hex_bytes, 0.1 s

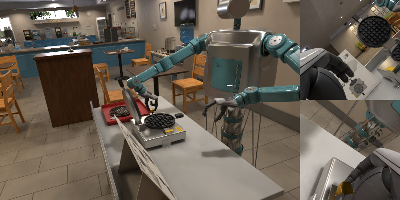R -20 538 1247, 0 100 0, 100 0 6, 13, tips 17 28 125, 16 66 126, 7 45 63. L 275 464 938, -57 82 -5, 82 57 7, 58, tips 15 -10 124, 21 -83 125, 4 -83 126. Base. Camera 652, -2 35 93, 100 6 0

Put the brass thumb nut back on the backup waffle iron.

800800800800800800FFF800800800800800800800800800800800800800800800669800800800800800800800800800800800800
